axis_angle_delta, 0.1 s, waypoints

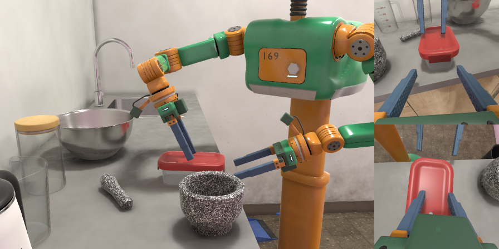R 361 -118 86, -19 40 -90, 81 57 9, 45. L 288 -18 47, 53 -76 -38, -82 -58 0, 80. Camera 960 418 378, -71 -65 -26, -67 74 -1

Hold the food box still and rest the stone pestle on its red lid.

right position: 0.7 -0.8 2.0; rotation: 0.95 0.18 0.26 0.5; gripper: 4.5
left position: 0.7 -0.8 -1.0; rotation: 0.57 -0.77 -0.28 0.9
